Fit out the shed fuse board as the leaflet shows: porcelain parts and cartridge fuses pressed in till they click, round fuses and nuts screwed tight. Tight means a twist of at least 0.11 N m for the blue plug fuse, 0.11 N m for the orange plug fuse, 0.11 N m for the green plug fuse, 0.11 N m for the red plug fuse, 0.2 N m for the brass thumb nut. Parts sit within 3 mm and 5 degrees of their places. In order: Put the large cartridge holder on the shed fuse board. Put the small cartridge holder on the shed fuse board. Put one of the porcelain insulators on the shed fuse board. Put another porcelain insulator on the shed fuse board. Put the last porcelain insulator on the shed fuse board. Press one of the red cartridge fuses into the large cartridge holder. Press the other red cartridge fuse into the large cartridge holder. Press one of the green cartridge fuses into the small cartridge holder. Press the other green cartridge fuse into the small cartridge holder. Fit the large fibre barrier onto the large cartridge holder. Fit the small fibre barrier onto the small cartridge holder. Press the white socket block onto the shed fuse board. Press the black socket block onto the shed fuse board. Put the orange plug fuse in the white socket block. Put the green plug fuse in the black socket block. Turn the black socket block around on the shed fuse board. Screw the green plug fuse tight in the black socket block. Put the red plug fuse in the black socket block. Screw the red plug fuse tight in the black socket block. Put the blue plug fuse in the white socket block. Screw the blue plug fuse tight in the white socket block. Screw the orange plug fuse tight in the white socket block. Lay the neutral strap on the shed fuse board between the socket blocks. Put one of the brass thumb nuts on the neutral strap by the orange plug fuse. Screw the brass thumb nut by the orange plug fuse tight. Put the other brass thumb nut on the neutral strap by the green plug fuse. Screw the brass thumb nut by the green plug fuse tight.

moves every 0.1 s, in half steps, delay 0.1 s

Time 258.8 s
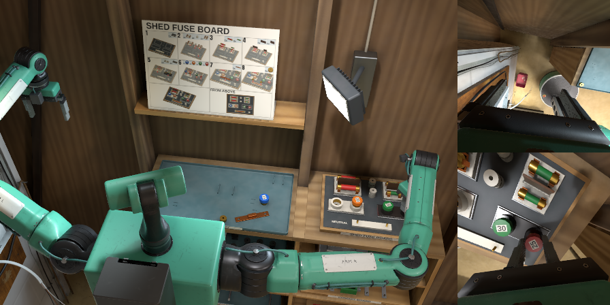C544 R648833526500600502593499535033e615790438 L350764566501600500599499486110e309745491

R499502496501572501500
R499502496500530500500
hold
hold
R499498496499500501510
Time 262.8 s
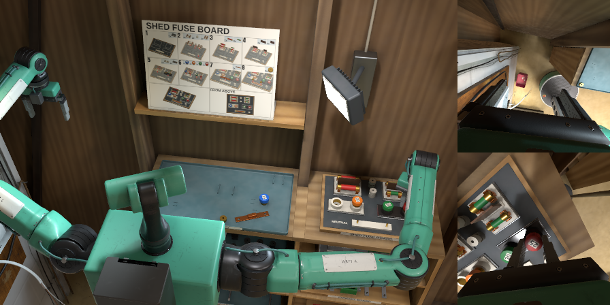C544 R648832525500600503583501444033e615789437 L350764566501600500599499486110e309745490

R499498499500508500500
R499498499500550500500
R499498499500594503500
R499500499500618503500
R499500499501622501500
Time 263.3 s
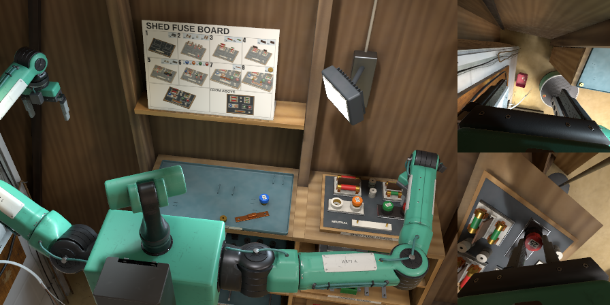C544 R648832525500600502551502414033e615790437 L350764566501600500599499486110e309745490

R499500499501622501500
R499500499503622503500e501494501 Le503500503
R499500499503624503500
R499500499503624503500
R499500499503622500500
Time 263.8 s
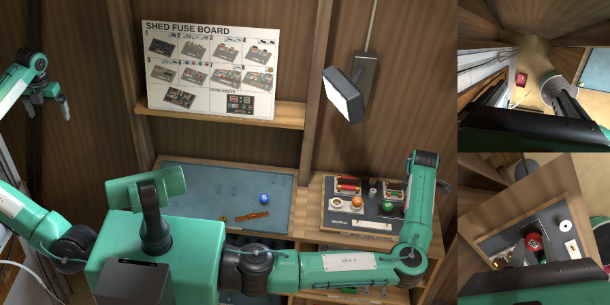C544 R648833526500600501445501416033e615789438 L350764566501600500599499486110e309745490

R499500499503622500500
R500500500503622500500
R500500500503622500500
R500500500501624501500
R500500500501622501500
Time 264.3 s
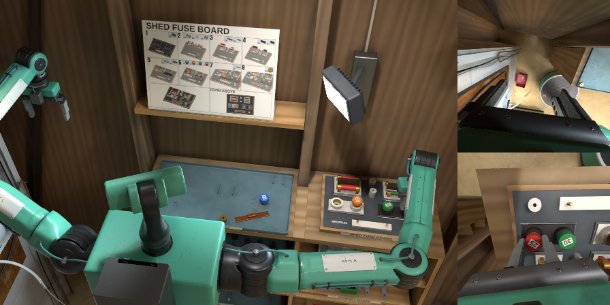C544 R648833526500600502401500512033e615790438 L350764566501600500599499486110e309745490

R500500500503622500500
R500500500504622501500
R501500499504622501500e501496499
R501500499503622503500
R500500497503624503500
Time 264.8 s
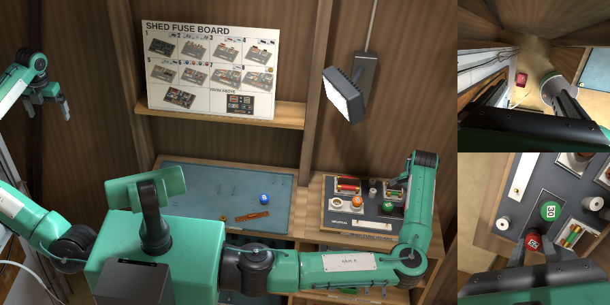C544 R648833525500600501466499594033e615790438 L350764566501600500599499486110e309745490

R500500497504624501500
R500500497504622501500
R500500497504622501500
R499500499503624500500
R499500499503624500500
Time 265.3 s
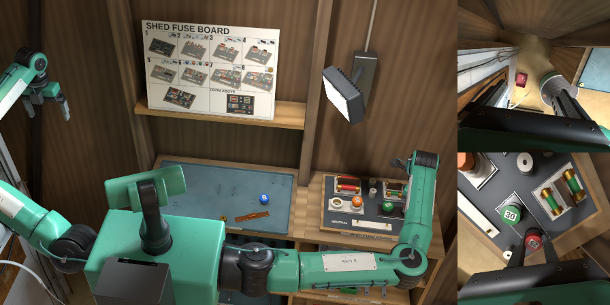C544 R648833525500600502569499573033e615790438 L350764566501600500599499486110e309744490

R499500499503622500500
R500500497501614501500e501494499 Le504498501
R500500497501574501500 Le503504506
hold
hold
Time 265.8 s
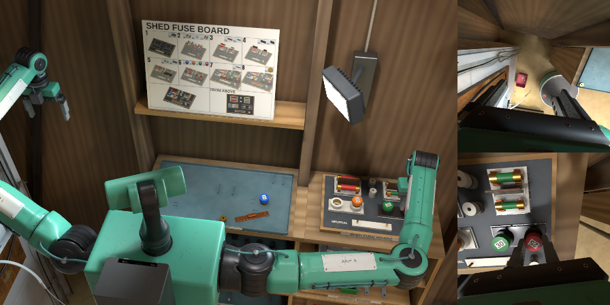C544 R648833525500600502600500493033e615789438 L350764566501600500599499486110e309745490

hold
R499500499500500500510
R499500499500500500509
hold
hold
R499496499501474499500
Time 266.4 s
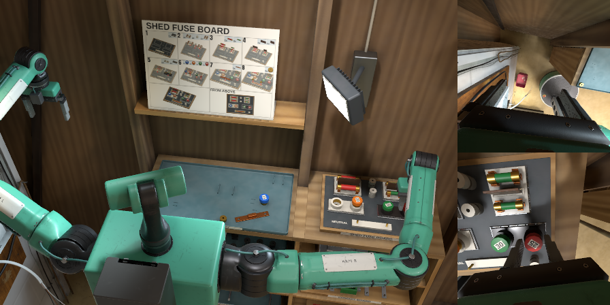C544 R648834525500600502600500493042e615789437 L350764566501600500599500486110e309745491

R499496499501426499500
R499498499499392499500
R499498499499380499500
R500498500500378497500
R499496499501376499500
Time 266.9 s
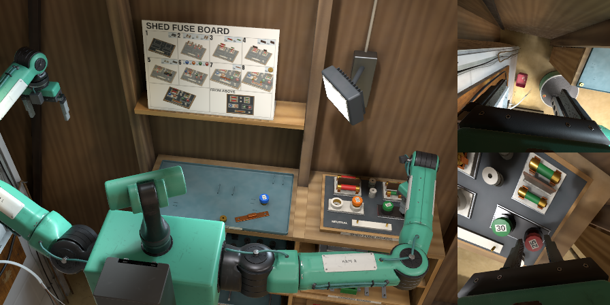C544 R648833525500600502583499556042e615789437 L350764566501600500599500486110e309745491

R499496499499376499500
R499498499499378499500
R499498499500378497500
R499498499500378497500
R499498499500378497500
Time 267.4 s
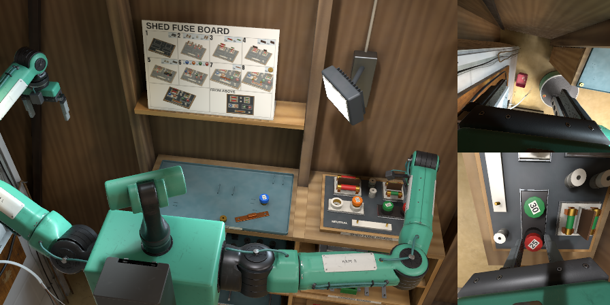C544 R648833525500600502486498599042e615790438 L350764566501600500599500486110e309745491

R499498499499378499500
R499498499499378499500e501494501
R499498499500378500500
R499496499501378499500
R499498499500378497500
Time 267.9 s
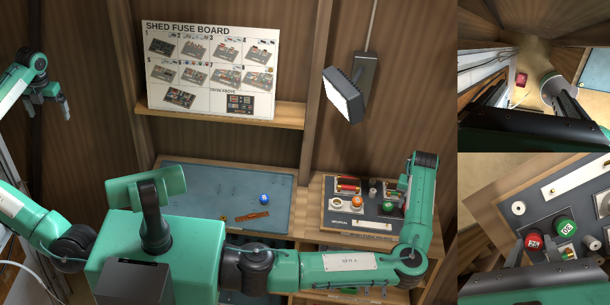C544 R648833526500600502405499532042e615789438 L350764566501600500599500486110e309745491

R499498499500378497500
R499498499499378499500
R499496499499378499500
R499496499499378499500
R499498499499378499500
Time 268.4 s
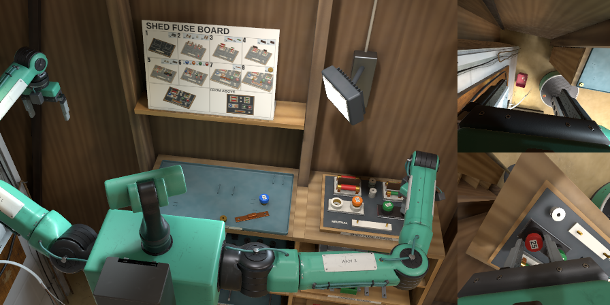C544 R648833526500600502429502430042e615790438 L350764566501600500599500486110e309745491

R499498499499378499500
R499498499500378500500
R500498497501378499500
R500498497500378497500
R499498499500378497500e500494503 Le504498501
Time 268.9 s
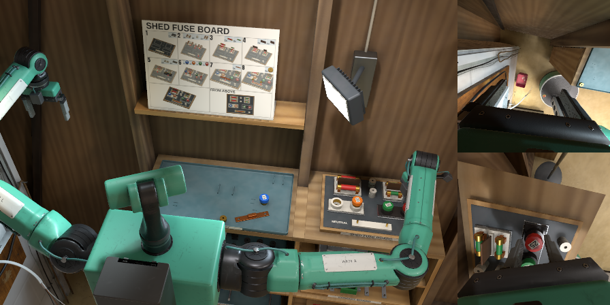C544 R648833526500600503531503405042e615790437 L350764566501600500599500486110e309745491

R497498500499404499500
R499496499500452500500
hold
hold
hold
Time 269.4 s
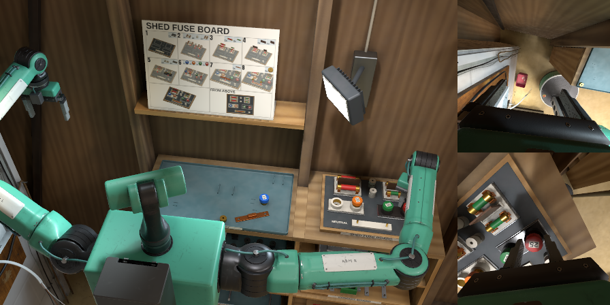C544 R648833526500600503583502444042e615789437 L350764566501600500599499486110e309745490

R500496497500500500460
R499496499500500500460
R499498499500500500466
hold
R499498499500526500500
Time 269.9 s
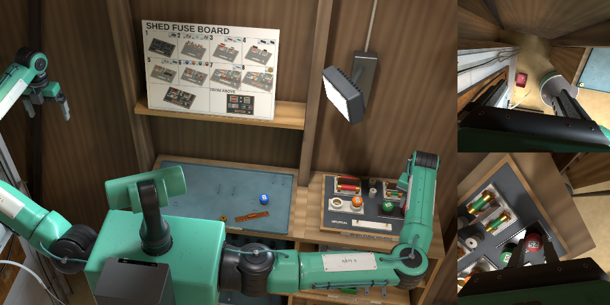C544 R648833526499600502583502444033e615789437 L350764566501600500599500486110e309745490

R500498497500574500500
R500498497500608500500
R500498497501620501500
R500498497501622501500
R501498499501622501500
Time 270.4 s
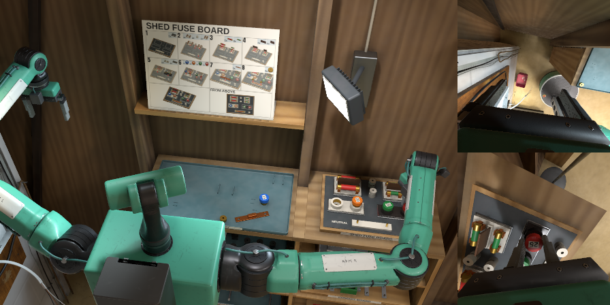C544 R648834525500600502530502405033e615789437 L350764566501600500599499486110e309745490

R501498499503622503500
R501498499503624503500
R501498499501624501500
R501498499503622500500
R501498499503622500500e501494499
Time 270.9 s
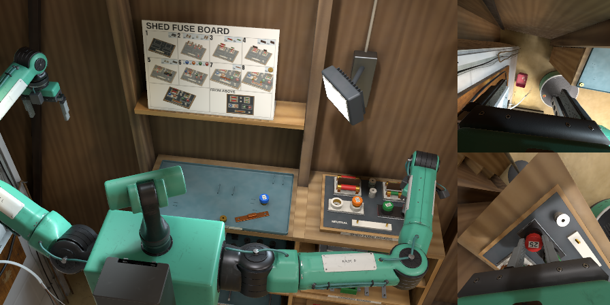C544 R648834525499600502428501431033e615790438 L350764566501600500599499486110e309745490

R501498496501622501500
R501498496501622501500
R501498496501624501500
R500498497501622501500
R500498497501624501500
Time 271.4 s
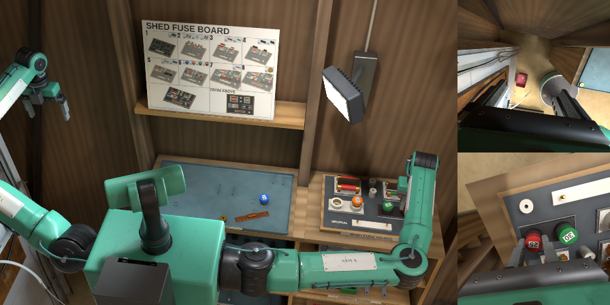C544 R648834525500600502405499533033e615789437 L350764566501600500599499486110e309744490

R500498497503622503500
R500498497503622503500
R500498497503622503500
R500498497503622503500
R500498497503622503500
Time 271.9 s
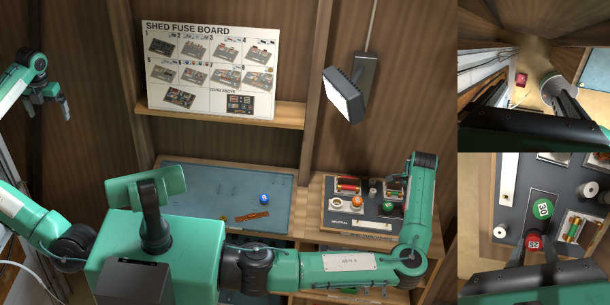C544 R648834525500600501487499599033e615790438 L350764566501600500599499486110e309744490

R500498497504624501500e501494499 Le504498501
R500498497503624500500 Le503506506
R500498497503622500500
R500498497501622501500
R500498497501622501500
